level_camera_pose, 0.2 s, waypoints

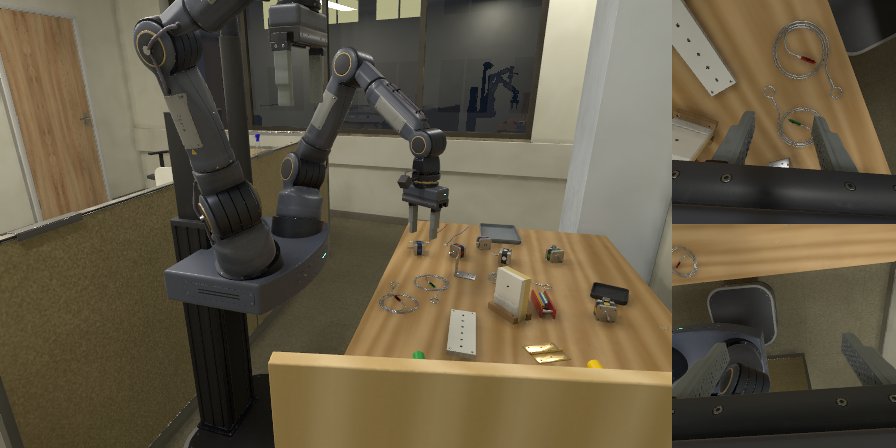R -52 15 668, 0 100 0, -32 0 -95, 110. L 218 359 996, 0 100 0, -62 0 78, 55. Base. Camera 563, 0 32 95, 100 2 0
R487504417500600500468500405110 L555590499500600500438500578055 B500500500

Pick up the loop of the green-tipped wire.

L564610503501600500417500556055
